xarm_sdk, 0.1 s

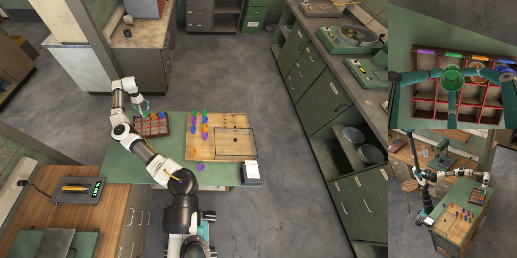R 390 -796 100, -1 0 -100, -98 21 1, 38, tips 0 -25 199, 21 13 199, -23 13 199. Base. Head -88 58. Camera -16 -82 1050, 2 -52 -85, -100 -3 0
arm.set_servo_cartesian([389.9, -795.6, 100.5, 179.4, 0.1, -101.8])
arm.set_gripper_position(185)
arm.move_thumb(0.0, -24.8, 198.5)
arm.move_index(21.3, 13.0, 198.7)
arm.move_middle(-23.1, 12.6, 199.2)
base.move(0.0, 0.0, 0.0)
head.move(-88.1, 58.0)

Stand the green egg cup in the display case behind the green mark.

arm.set_servo_cartesian([391.2, -796.2, 97.1, 179.8, -0.1, -101.8])
arm.set_gripper_position(113)
arm.move_thumb(0.0, -10.6, 194.5)
arm.move_index(2.2, 2.0, 192.7)
arm.move_middle(-1.2, -0.2, 191.2)
head.move(-88.0, 58.0)
